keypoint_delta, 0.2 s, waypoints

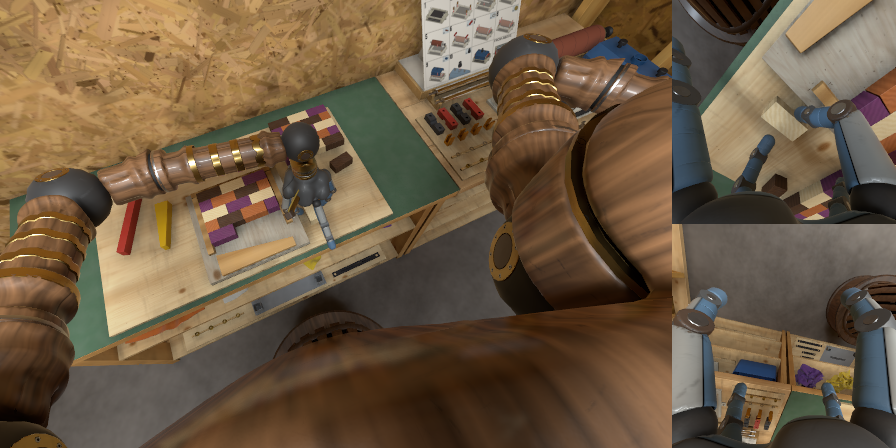R 679 607 245, 0 100 0, -100 0 10, 195, tips 0 -110 179, 109 0 179, 0 109 179, -109 0 179. L -76 771 414, 0 100 0, -90 0 -44, 48, tips 0 34 179, 146 0 158, 0 -33 179, -144 0 159. Base. Camera 835, 0 91 42, 100 0 0

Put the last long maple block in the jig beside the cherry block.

R500500500t500500500i500500500r500500500 L500519498496500500504500504t500500501i500500500m500500500r497500498 B500500500
